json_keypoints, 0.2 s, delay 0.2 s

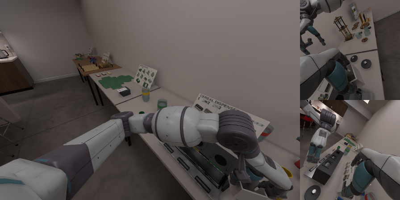R 578 -421 364, 13 22 -97, 49 83 26, 60, tips 21 3 153, 21 112 154, 8 55 93. L 442 -232 249, 1 -5 -100, -8 100 -5, 61, tips 22 -15 153, 30 -96 155, 6 -97 155. Base. Camera 197 35 683, 76 33 -56, 39 -92 0
{"right": {"points": [562.3, -448.2, 480.3, 558.1, -454.5, 354.1, 597.0, -388.0, 374.6], "thumb": [21.3, 3.4, 153.3], "index": [21.0, 112.3, 154.4], "middle": [8.4, 54.7, 92.5]}, "left": {"points": [440.8, -226.4, 368.7, 438.9, -192.1, 246.8, 445.2, -272.3, 250.8], "thumb": [21.7, -15.2, 153.4], "index": [30.1, -95.8, 154.6], "middle": [5.7, -96.6, 154.8]}, "base": [0.0, 0.0, 0.000]}

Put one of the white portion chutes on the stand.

{"right": {"points": [562.3, -448.1, 480.3, 558.1, -454.6, 354.1, 597.0, -387.9, 374.7], "thumb": [21.4, 3.8, 153.3], "index": [21.1, 113.2, 154.4], "middle": [8.4, 54.9, 92.0]}, "left": {"points": [485.3, -188.1, 384.5, 477.5, -166.5, 262.3, 501.9, -227.1, 267.6], "thumb": [22.6, -35.5, 151.2], "index": [29.9, -83.1, 153.0], "middle": [5.8, -89.5, 153.4]}, "base": [0.0, 0.2, 0.000]}
